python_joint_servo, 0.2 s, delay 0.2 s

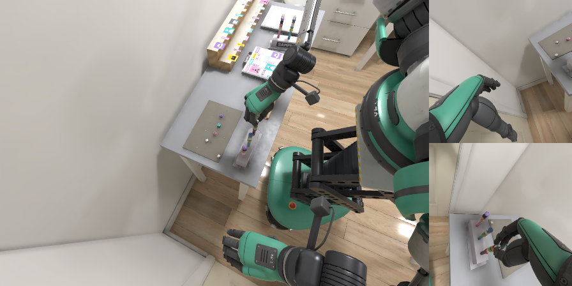R joints 120 42 -119 132 59 -49 69, 389 -17 962, -1 1 -100, 81 59 0, 3, tips 15 37 124, 24 57 125, 7 55 125, -10 43 56, -22 42 51. L joints -4 42 35 143 54 -102 16, 356 347 1017, 0 0 -100, -100 0 0, 96, tips 15 12 123, 21 -106 124, 4 -106 125, -13 -107 122, -28 -104 102. Torso joints 267. Base. Camera 405 320 1537, 17 -36 -92, -97 -22 -10
right.servo_j([2.096, 0.727, -2.073, 2.311, 1.034, -0.856, 1.200])
right.gripper.move(0.003)
right.move_thumb(0.015, 0.037, 0.124)
right.move_index(0.024, 0.057, 0.125)
right.move_middle(0.007, 0.055, 0.125)
right.move_ring(-0.010, 0.043, 0.056)
right.move_little(-0.022, 0.042, 0.051)
left.servo_j([-0.071, 0.728, 0.617, 2.493, 0.946, -1.780, 0.279])
left.gripper.move(0.096)
left.move_thumb(0.015, 0.012, 0.123)
left.move_index(0.021, -0.106, 0.124)
left.move_middle(0.004, -0.106, 0.125)
left.move_ring(-0.013, -0.107, 0.122)
left.move_little(-0.028, -0.104, 0.102)
torso.move(0.267)
base.move(0.000, 0.000, 0.000)

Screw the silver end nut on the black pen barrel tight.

right.servo_j([2.012, 0.406, -1.943, 2.218, 1.114, -1.511, 2.122])
right.gripper.move(0.001)
right.move_thumb(0.016, 0.045, 0.122)
right.move_index(0.023, 0.052, 0.123)
right.move_middle(0.006, 0.050, 0.123)
right.move_ring(-0.010, 0.043, 0.055)
right.move_little(-0.021, 0.042, 0.051)
left.servo_j([-0.076, 0.726, 0.614, 2.492, 0.941, -1.775, 0.277])
torso.move(0.269)
